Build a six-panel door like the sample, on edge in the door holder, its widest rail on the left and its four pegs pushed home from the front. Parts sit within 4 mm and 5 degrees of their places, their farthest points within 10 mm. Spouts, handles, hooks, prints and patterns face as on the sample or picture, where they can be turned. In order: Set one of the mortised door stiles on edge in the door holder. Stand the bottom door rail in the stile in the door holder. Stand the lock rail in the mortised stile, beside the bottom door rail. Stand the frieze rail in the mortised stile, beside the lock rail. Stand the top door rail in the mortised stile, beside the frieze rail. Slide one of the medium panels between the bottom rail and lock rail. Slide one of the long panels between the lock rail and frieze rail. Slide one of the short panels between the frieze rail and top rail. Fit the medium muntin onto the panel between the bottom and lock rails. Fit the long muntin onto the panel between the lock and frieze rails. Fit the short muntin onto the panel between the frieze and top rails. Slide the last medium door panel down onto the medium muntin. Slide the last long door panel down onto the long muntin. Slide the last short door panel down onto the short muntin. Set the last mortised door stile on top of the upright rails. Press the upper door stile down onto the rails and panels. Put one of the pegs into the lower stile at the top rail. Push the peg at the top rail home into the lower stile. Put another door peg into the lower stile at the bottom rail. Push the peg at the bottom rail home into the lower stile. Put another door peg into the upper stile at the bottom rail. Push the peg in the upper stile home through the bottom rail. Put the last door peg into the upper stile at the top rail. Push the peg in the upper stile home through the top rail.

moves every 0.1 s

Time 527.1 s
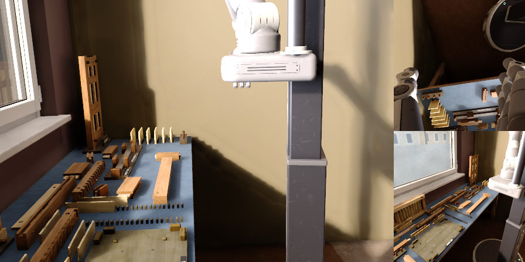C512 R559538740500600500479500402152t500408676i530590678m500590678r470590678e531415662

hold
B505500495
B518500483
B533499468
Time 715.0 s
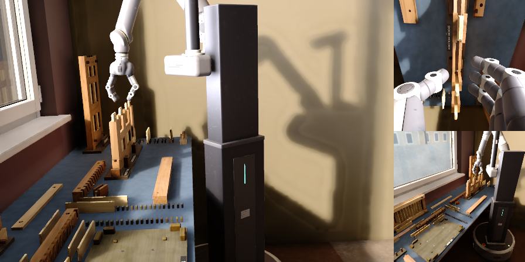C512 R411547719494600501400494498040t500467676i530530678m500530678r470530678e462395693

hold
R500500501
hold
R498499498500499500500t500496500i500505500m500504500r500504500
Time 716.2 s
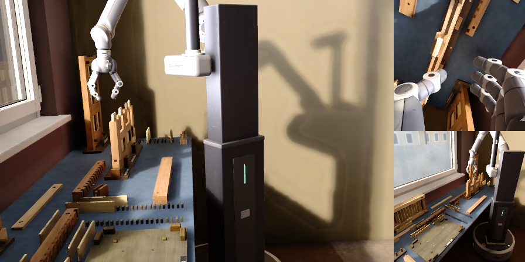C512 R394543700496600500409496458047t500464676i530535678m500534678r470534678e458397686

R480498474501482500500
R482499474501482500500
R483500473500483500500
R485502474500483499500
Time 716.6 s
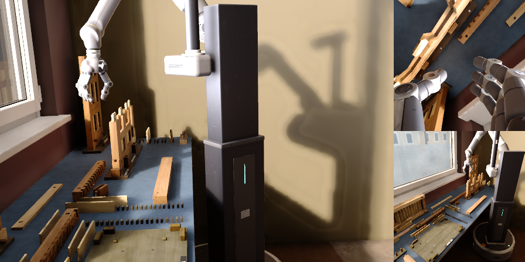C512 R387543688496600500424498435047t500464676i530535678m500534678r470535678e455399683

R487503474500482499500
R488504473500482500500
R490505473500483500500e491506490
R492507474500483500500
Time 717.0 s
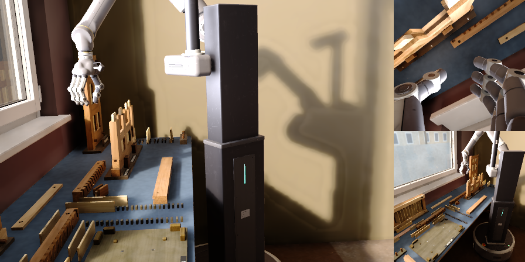C512 R382545676498600500445499417047t500464676i530535678m500534678r470535678e450402679

R493508473500483500500
R494509474500483500500
R495509474501482500500
R496509474501482500500
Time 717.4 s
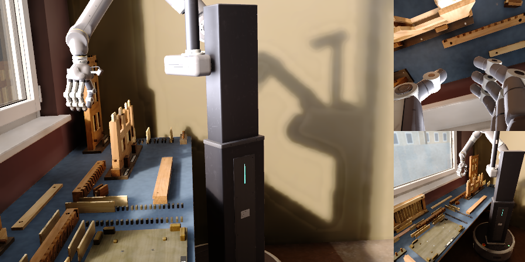C512 R380549664498600500470500405047t500464676i530535678m500534678r470535678e446406676

R498511473500483499500
R498512473499483499500
R499512474500483500500
R500513474500483500500
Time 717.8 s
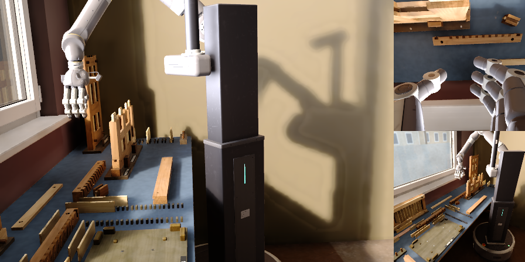C512 R379554652499600500496500400047t500464676i530535678m500534678r470535678e442410672

R501514473500482500500
R502514474500482500500
R503515474499483500500
R504516473499483500500
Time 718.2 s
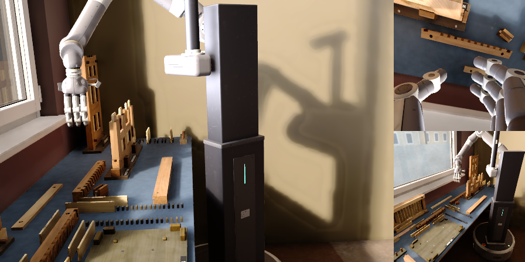C512 R381561640500600500524500403047t500464676i530535678m500534678r470535678e438415669

R505517473500482500500
R507518474500482500500
R509519473500483500500
R510520474499483500500
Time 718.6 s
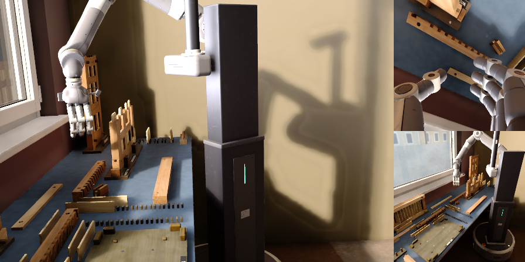C512 R384570628501600500549499413047t500464676i530535678m500534678r470535678e435422663

R512522473499483500500
R513523474500483500500
R515525473500482500500
R517526473499482500500
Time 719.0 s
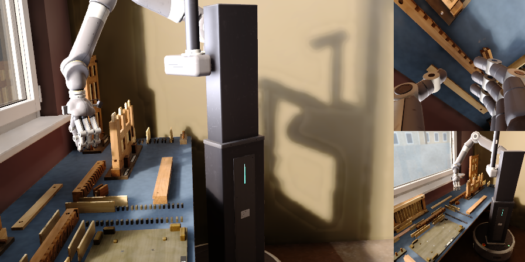C512 R391581616501600500571499430047t500464676i530535678m500534678r470535678e431429656

R519527474499483499500e496519479
R521528473499483500500e497520477
R522529473499483500500e497521478
R522529475499484500500e498521478
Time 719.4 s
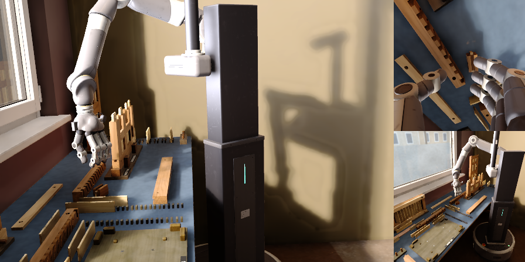C512 R401594604503600499587497451047t500464676i530535678m500534678r470535678e430439647

R521528478500485500500e499521479
R518522481500488500500
R512515486499491500500
R507508493499495500500
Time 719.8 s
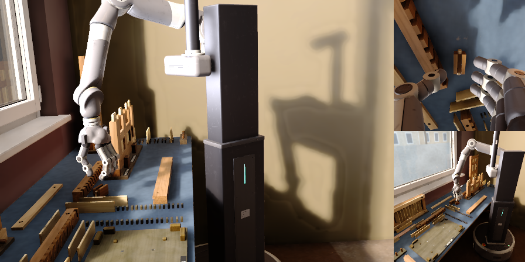C512 R408603597503600499594497467047t500464676i530535678m500534678r470535678e430447639

R503503498
hold
hold
R500507501t500504500i500496500m500496500r500496500
R500515502i500495500m500495500r500495500
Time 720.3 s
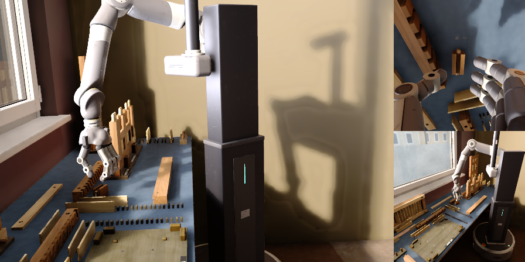C512 R408604597503600499594497467047t500464676i530534678m500534678r470534678e429448639

R500520502t500501500i500499500m500499500r500499500
R500521502t500505499i500497499m500497499r500497499
R500519501t500502500i500498500m500499500r500498500
R500516501t500506499i500497500m500496500r500496500
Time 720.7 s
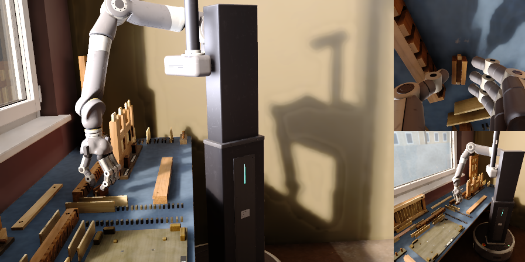C512 R408613598503600499594496467039t500468675i530530677m500530678r470530678e428456637

R500513500t500511497i500494499m500493499r500494499
R500510500t500502500i500499500m500499500r500499500
R500506500t500497501i500501500m500502500r500502500
Rt500494502i500503501r500503501
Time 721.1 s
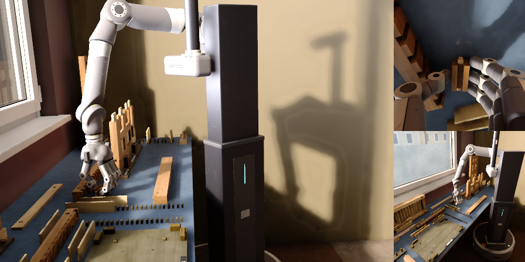C512 R408618598503600499594497467032t500473675i530528677m500527678r470527677e428460636

hold
hold
Rt500511500i500509500m500494501r500509500
Rt500511501m500487496
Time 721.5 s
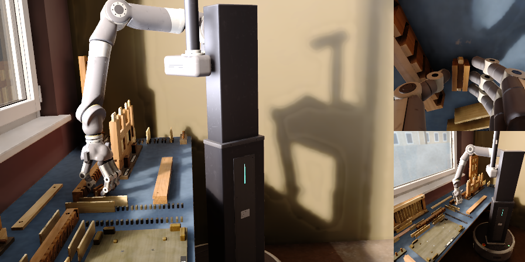C512 R408618598503600499594497467031t500473676i530533678m500527678r470533678e428460636

Rt500511501r500508500
Rt500511500m500487496
Rt500513499m500488496
Rt500515498
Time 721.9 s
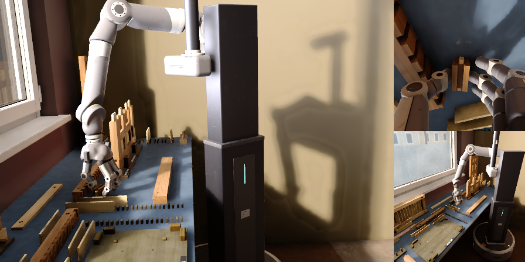C512 R408618598503600499594497467025t500477678i530538678m500525677r470538678e428460636

Rt500514497m500486495
hold
Rt500511497m500483494
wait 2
R501493500
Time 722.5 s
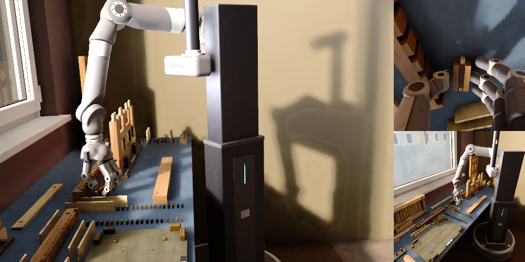C512 R408618598503600499594497467024t500479679i530538678m500527678r470538678e428460636

R501483501
R498469502500501500500
R496460506500503499500
R489458516500508499500
